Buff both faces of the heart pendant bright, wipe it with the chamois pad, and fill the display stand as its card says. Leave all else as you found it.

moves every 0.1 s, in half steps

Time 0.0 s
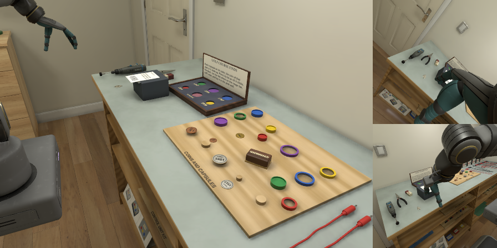C530 R381562508500600500592500538080t513490603i518589604m503590605e364523418

R503498499
B502503500
B506512502
B511526504
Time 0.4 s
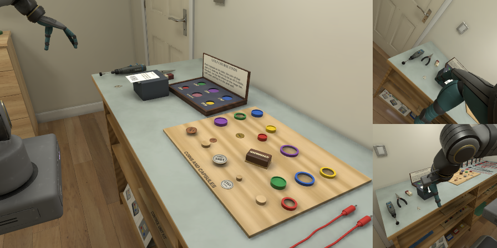C530 R381561510500600500592500539080t513490603i518589604m503590605e365523420

R503502504 B517539506
B522549506
B525556507
B526560508
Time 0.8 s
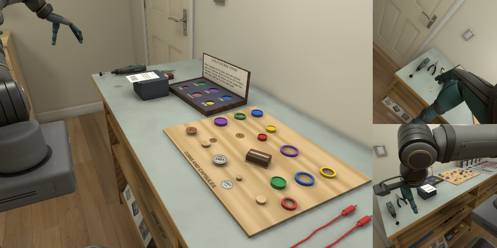C530 R379562530500600500592500540080t513490603i518589604m503590605e364523439

B527561509
B526559509
B524554508
B520546506
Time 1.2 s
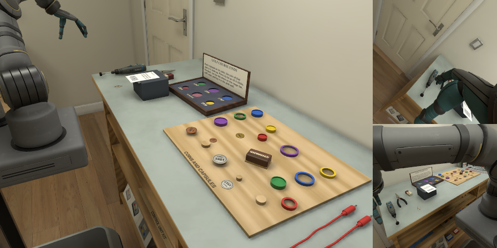C530 R375562559500600500590500543080t513490603i518589604m503590605e363523465

B516535504
B510522503
hold
hold
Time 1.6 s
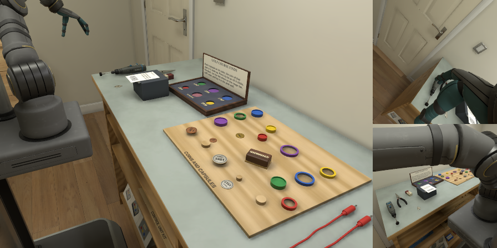C530 R374562567500600500590500543080t513490603i518589604m503590605e362523475

hold
hold
hold
hold
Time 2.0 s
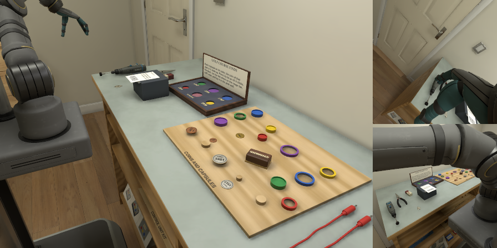C530 R374562567500600500590500543080t513490603i518589604m503590605e362523475

hold
R503500499
R503510499e499512502
R503524499e499528502
R503536499e500540500
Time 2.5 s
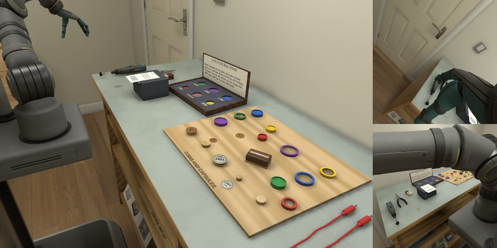C530 R374564567500600500590500543080t513490603i518589604m503590605e362524475

R503536499e502540501
R503524499e502528501
hold
hold
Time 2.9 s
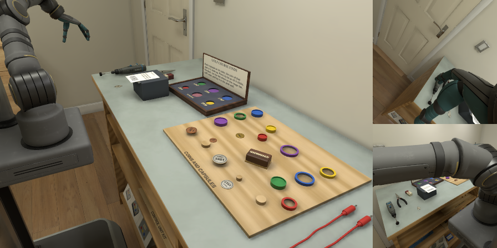C530 R374568567500600500590500543080t513490603i518589604m503590605e362529475

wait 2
R508500498
R533504498500504500500
R581512494500510500500e532480499
R636522488500516500500e557466495
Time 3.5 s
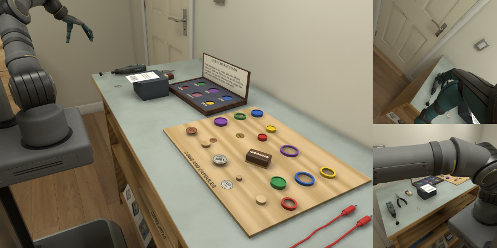C530 R378568567500600500591500542080t513490603i518589604m503590605e363528475

R680534470498518499500e583452486
R701540452499516497500e596444470
R696542433500510496500e600440454
R670538422504500493500e596440436
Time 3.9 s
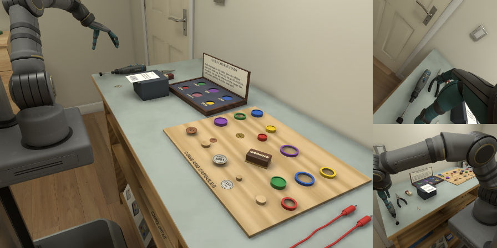C530 R411575560501600499594499533080t513490603i518589604m503590605e377520472

R634530416505490491500e582446424
R598522421507484488500e562454420
R564514432507482488500e542464427
R538508450506484489500e524476443
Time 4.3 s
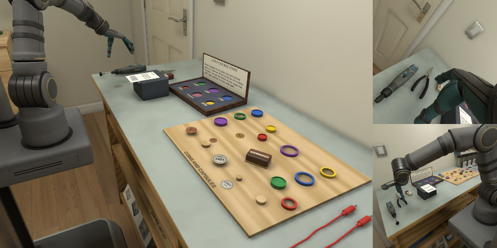C530 R426579548507600503591492540080t513490603i518589604m503590605e389512460

R519504469503488495500
R509500484
hold
hold
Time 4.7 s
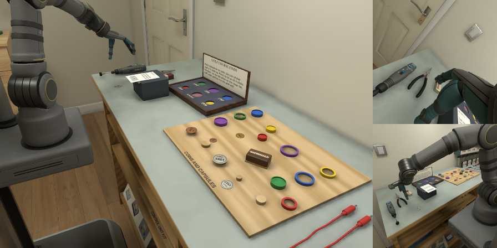C530 R428579545509600504589490544080t513490603i518589604m503590605e390510455

hold
hold
R503500499
R504500497
R505500498
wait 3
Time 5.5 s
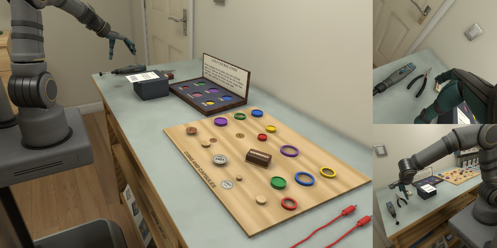C530 R428579545509600504590490543080t513490603i518589604m503590605e391510455

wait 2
Ri499500500m500490501
Ri497500500m500463490
Ri496500500m501450470
Ri496500500m502462462
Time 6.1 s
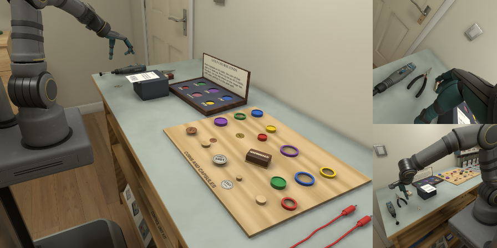C530 R428579545509600504590490543065t513490603i515589604m504546588e391510455

Rm502482470
hold
Rm500498494
Rm500500495
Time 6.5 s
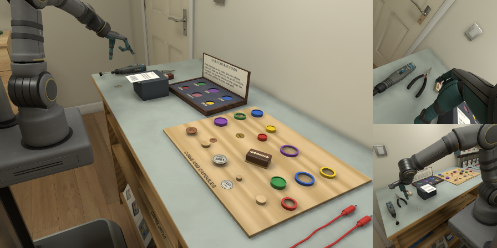C530 R428579545509600504590490543060t513489603i513588604m505536565e391510455

R498500512
R491500543m500500498
R482508575
R478526595501500498500
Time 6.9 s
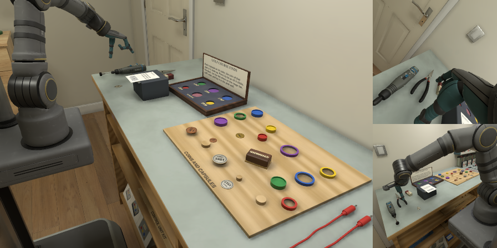C530 R427580550509600504590490543060t513489603i513588604m505537562e391512460

R477544597
R479556584
R484556564
R490548540
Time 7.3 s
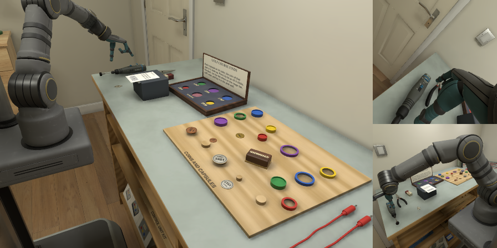C530 R423588565510599504590490543060t513489603i513588604m505537562e390520473

R496534520
hold
R502508501
hold
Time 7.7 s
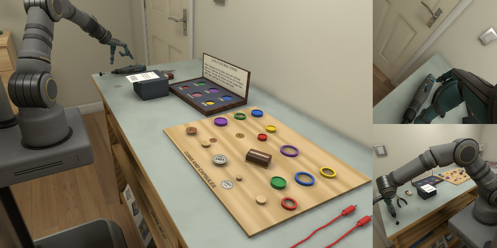C530 R423592567510599505590489543060t513489603i513588604m505537562e390523477

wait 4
R501498498
R501496498
hold
hold
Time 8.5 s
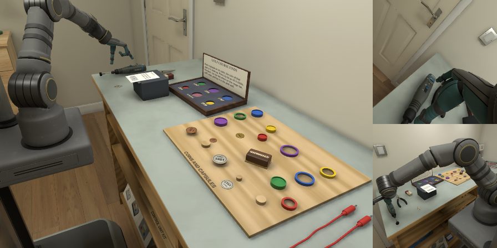C530 R423592567510599505590489543060t513489603i513588604m505537562e390523476

hold
R500522500499498502500
R501542503
R501548503499496502500
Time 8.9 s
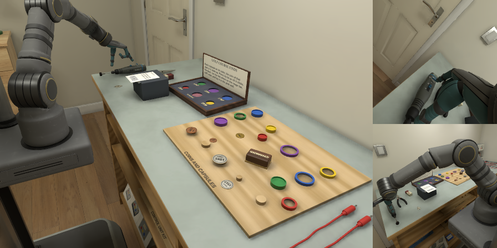C530 R423594567509599504589490544060t513489603i513588604m505537562e390523477

R502538501500498500500
R501522498
R501512498
hold
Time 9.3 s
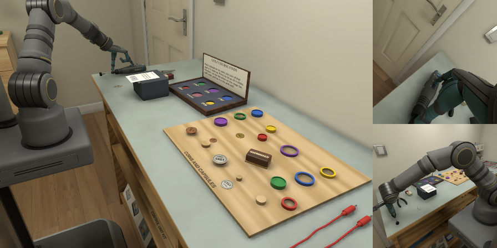C530 R423599567509599504589490545060t513489603i513588604m505537562e389525479

hold
hold
R501500498t500505501i500495501
hold
Rt500505501i500499500
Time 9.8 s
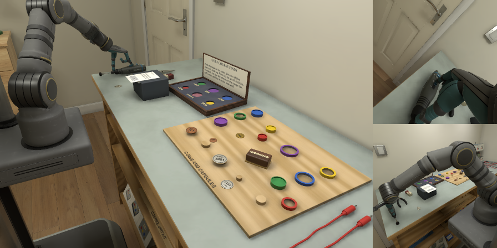C530 R423599568509599504589490545055t513492604i513584605m505537562e389525479

Rt500505501i500498500
Rt500509502i500496501m500500498
Rm500500497
Rt500508502i500497501
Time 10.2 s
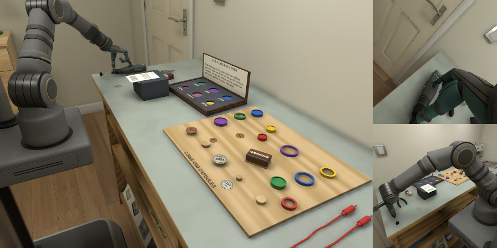C530 R422599567509599504589490545049t513497605i513580606m505537560e389525479

Ri500497500m500500497
Rt500505501
Ri500496501m500500497
Ri500495501
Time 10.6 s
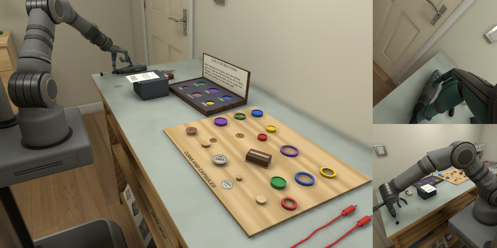C530 R423599567509599504589490545048t513498605i513581606m505537558e389525479

hold
Rt500503500i500494501m500500498
Rt500503500i500496501
Rt500501500i500499500m500500499
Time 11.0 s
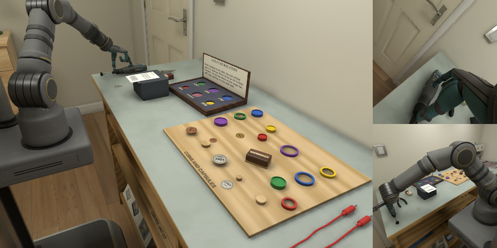C530 R423599567509599504589490545048t513498605i513581606m505537555e389525479

R503498499t500500501i500501500m500500501
R503496499t500499500i500501500
Rt500499500i500502499
R501496498t500498499i500503499
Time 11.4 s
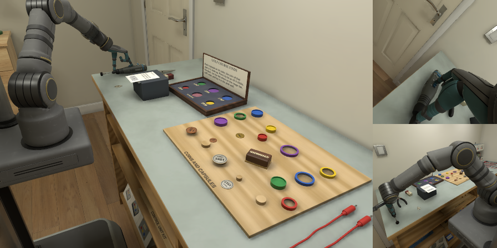C530 R423599568509599504589490545050t512496605i513582606m505537556e389525479

R501494498t500497499i500504499
R501486498
R501476498t500497500i500504499m500500501
R503464499t500497499i500503499m500500504
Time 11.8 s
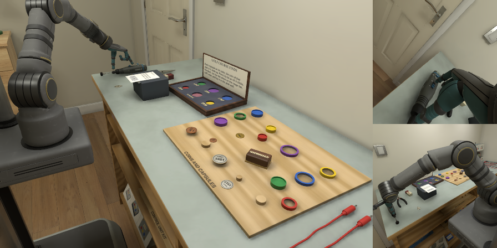C530 R423597567509599504589490545055t512493604i513586605m505537557e390524478

R501454498t500497499i500503499m500500505
R501462498t500498499
Rm500500503
R503490499t500499500
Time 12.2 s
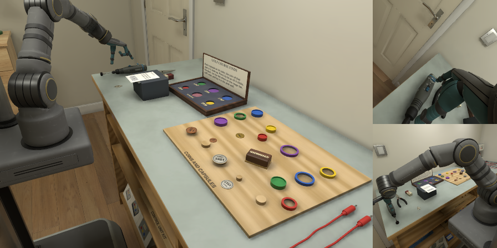C530 R423592567509599504589490545059t513491603i513588604m505537561e390523477

Ri500501500
Rt500499500
hold
hold
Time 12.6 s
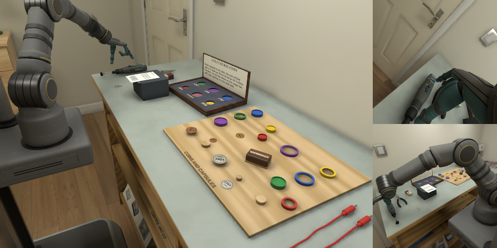C530 R423591568509599504589490545060t512490603i513589604m505536562e390523477

hold
hold
hold
Ri501500500m500501508
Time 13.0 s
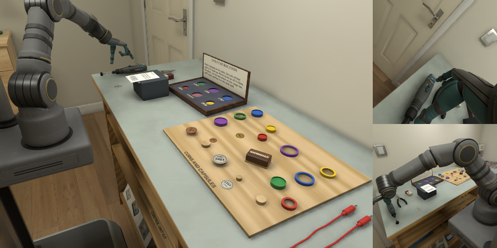C530 R423592568509599504589490545060t512490603i513589604m505536562e390523477

Ri503500500m499510527
Ri504501500m498534540
Ri504501500m499546533
Rm499542517
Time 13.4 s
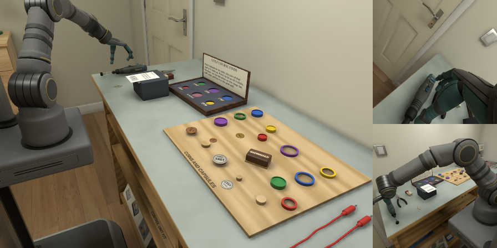C530 R423592568509599504589490545078t512490603i517589604m504572605e390523477

Rm500525503
Rm500512500
hold
hold
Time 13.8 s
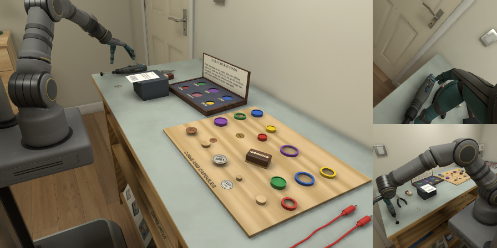C530 R423592568509599504589490545080t512490603i518589604m503589606e390523477

hold
R503492499500486500500t500503501i500492501m500496499
R504488500499470502500t500509501i500487501m500490499
R509486500497458501500t500511501i500485501m500489500
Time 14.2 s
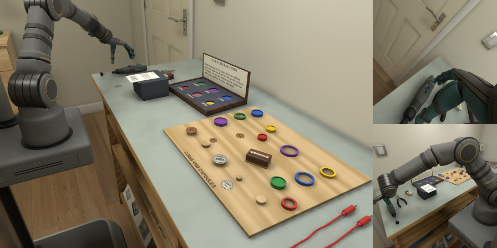C530 R423591568508600505585490552073t513495605i518579605m503583605e390522476

R509488500496452503500t500512500i500487500m500487500
R511494501496450503500t500511500i500495500m500487500
R512496502496448503500t500511500i500495500m500489500
R512500502497448501500t500506500i500496500m500495500
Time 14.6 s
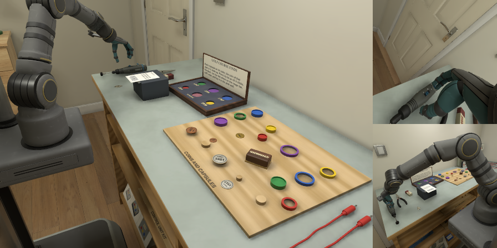C530 R424590568506600504567493574048t513509605i518570605m504569605e395519472

R512500504497448501500t500504500m500497500
R512502504497448501500t500503500
R513504505496448503500t500501500m500499500
R514506503496448503500t500502500i500498500m500499500
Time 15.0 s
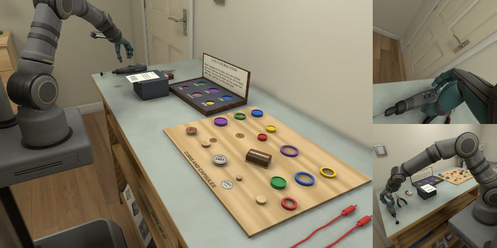C530 R426590569504600504544495590043t513511605i518567605m504567605e401519469

R516506504496448503500t500501500i501500500m500500501
R514506503497448501500t500500499i500501500m500501500
R514506503497448501500t500499500i500501500m500501500
R513508505497448501500t500499500
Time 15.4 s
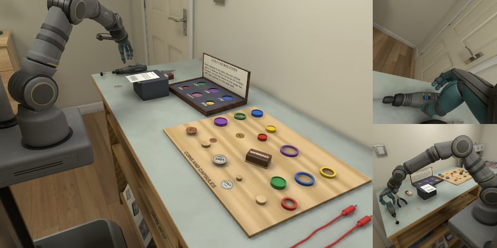C530 R427592570503600503521497598043t513512604i518567605m504568605e411521468

R513508505496448503500
R512508504498448504500m500499500
R511508501498448504500
R509508500499448502500
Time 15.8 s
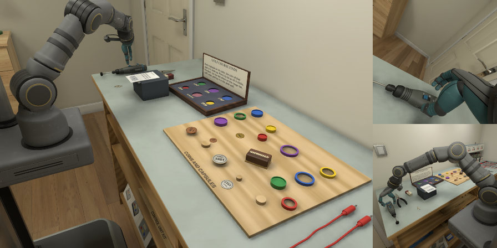C530 R429593571501600502492498600043t513511604i518567605m504567605e422528468

R509508500497448501500
R506508501497450501500
R506508501497452501500
R504506500497464501500
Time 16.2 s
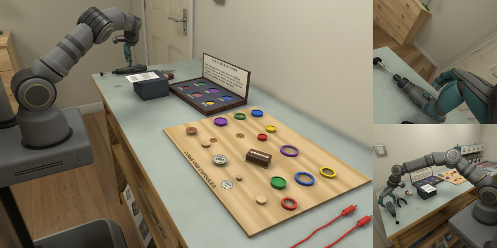C530 R430595571500600500462500593043t513511604i518567605m504567605e428536471

hold
hold
hold
hold
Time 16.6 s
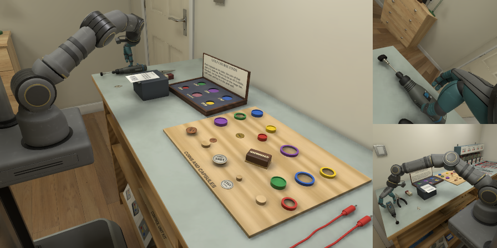C530 R430595571500600500457500590043t513511604i518567605m504567605e430539472

hold
hold
hold
R501522498t500502500i500499500m500499500
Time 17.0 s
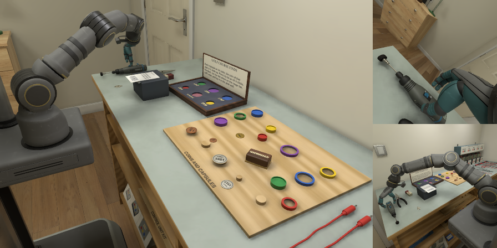C530 R430595571500600500457500590043t513511604i518567605m504567605e430539472

R501542498502500501500t500504500i500498500
R501554498t500501500i500499500
R501548498
R501534498
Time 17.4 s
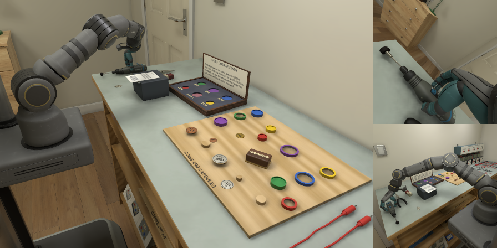C530 R430603571500600500457500590040t513513604i518566605m504566605e431541473

R501522498
hold
hold
hold
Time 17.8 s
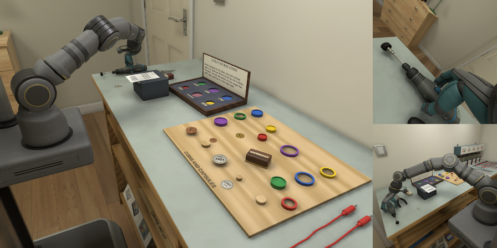C530 R430605571500600500457500590041t513513604i518566605m504566605e431542473

Rt500503500i500497500m500497500
Rt500505500i500495500m500495500
Ri500495500m500495500
Rt500504500i500495500m500495500
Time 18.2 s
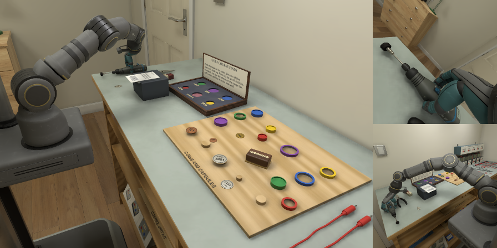C530 R430605571500600500457500590033t513516605i518562605m504562606e431542473

Rt500499500i500499500m500499500
Rt501512498i500493499m500496499
Rt502525493i499485496m500493497
Rt503534487i499480493m500489496
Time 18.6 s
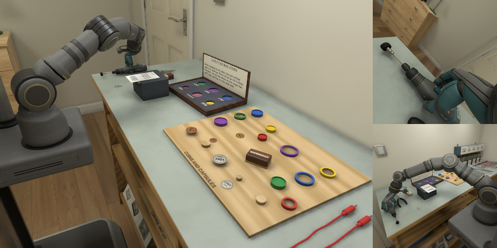C530 R430605571500600500457500590030t513518604i517560605m503561605e431542473

Rt503532488i499480493
Rt503532488i500478493m500487496
R501498498
Rt503531488
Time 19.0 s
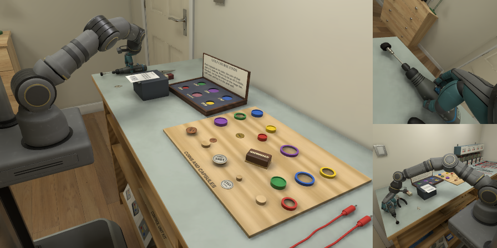C530 R430605571500600500457500590029t513518604i518560605m503560605e431542473

Rt503529490i499481494m501489497
Rt502526491i499483495m501490497
Rt502523493i499485496m500491497
Rt502521494i499486497m500492498
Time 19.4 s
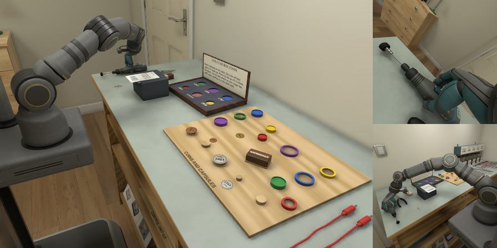C530 R430605571500600500457500590029t513518604i518560605m504561605e431542473

Rt502520495i499487497
Rt502519495i499488497m500493498
Rt502518496
R501494498t502520495i499487497
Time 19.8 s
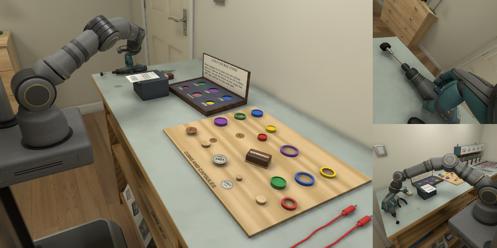C530 R430605571500600500457500590030t513518604i518560605m503561606e431542473

R501484498t502523493i499485496m500491497
R505462496501502498500t502525492i499484495
R515426492501506494500
R531398485500510487500t503526492i500483495m501490497
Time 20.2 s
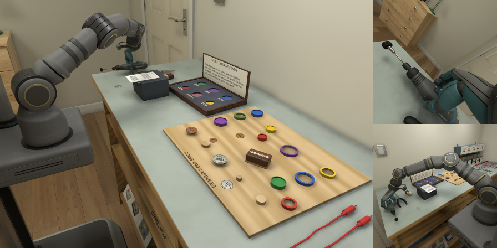C530 R432599571501600500458500591029t513518604i517560605m503560605e431540472

R552388476502518476500t503527491
R573396467502524467500
R593410459503530461500t502526492
R607424453503530461500
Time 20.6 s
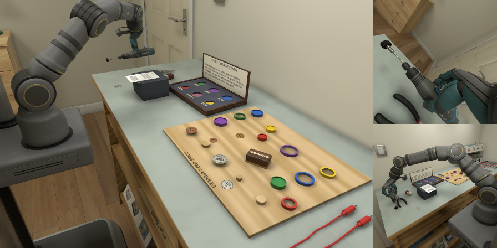C530 R443583566519598500471505595029t513518605i518560605m504560606e426530467

R616436449503530461500t502524493i499485496m500491497e482458463
R623446446502530462500
R627456446502530462500t502523493i499486496
R628464444502528462500t502522493m500492497
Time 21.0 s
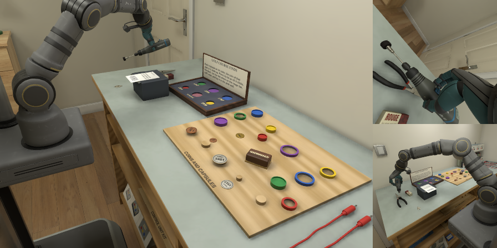C530 R461575559536593497486508599029t513518605i518560605m504560606e423524461

R630470445503528461500
R629476447503528461500
R626482448503530461500t502524493i499485496m500491497
R617488452504532459500t502525492i499484495
